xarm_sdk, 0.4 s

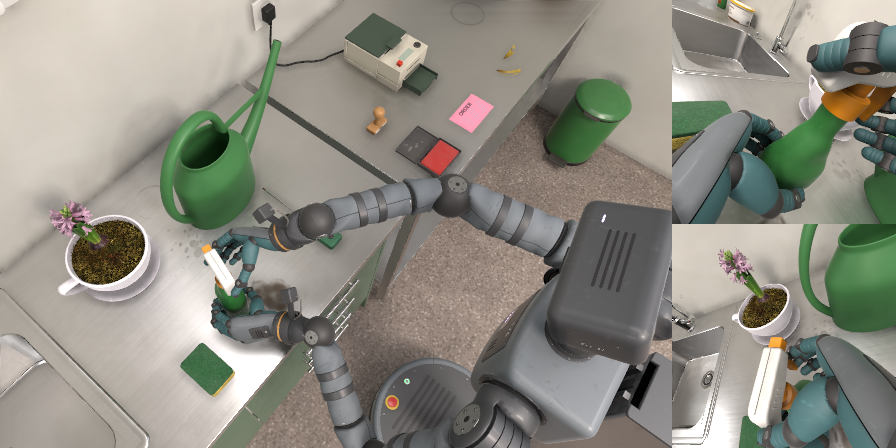R 586 229 184, 0 85 -53, 93 -20 -31, 84, tips 15 -2 124, 22 96 125, 4 98 125, -13 94 122, -27 88 109. L 585 236 65, 84 -28 -46, -31 -95 0, 46, tips 15 -15 124, 20 -75 125, 4 -76 125, -13 -75 121, -28 -73 109. Camera 239 379 1037, 26 -39 -89, -78 -62 4
right.set_servo_cartesian([585.8, 229.3, 183.8, -149.9, -52.0, 53.4])
right.set_gripper_position(742)
right.move_thumb(14.5, -2.1, 123.9)
right.move_index(21.6, 95.7, 124.8)
right.move_middle(4.0, 97.8, 125.2)
right.move_ring(-12.6, 94.4, 121.8)
right.move_little(-27.5, 87.9, 109.0)
left.set_servo_cartesian([584.9, 235.6, 64.8, -180.0, -62.5, -18.1])
left.set_gripper_position(405)
left.move_thumb(15.0, -15.0, 124.3)
left.move_index(20.5, -75.4, 125.3)
left.move_middle(4.3, -76.0, 125.3)
left.move_ring(-12.6, -75.4, 121.2)
left.move_little(-27.6, -73.0, 109.1)

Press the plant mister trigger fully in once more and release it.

right.set_servo_cartesian([580.2, 231.1, 184.7, -149.8, -52.0, 53.3])
right.set_gripper_position(225)
right.move_thumb(17.2, 40.8, 121.3)
right.move_index(20.7, 71.5, 126.2)
right.move_middle(4.0, 85.9, 125.4)
right.move_ring(-12.6, 93.6, 121.8)
right.move_little(-27.4, 94.3, 106.8)
left.set_servo_cartesian([585.0, 236.1, 64.0, -180.3, -62.5, -17.8])
left.set_gripper_position(273)
left.move_thumb(15.7, -33.1, 121.3)
left.move_index(20.1, -66.7, 124.0)
left.move_middle(4.0, -69.7, 124.1)
left.move_ring(-12.5, -73.0, 121.3)
left.move_little(-27.5, -73.4, 109.1)
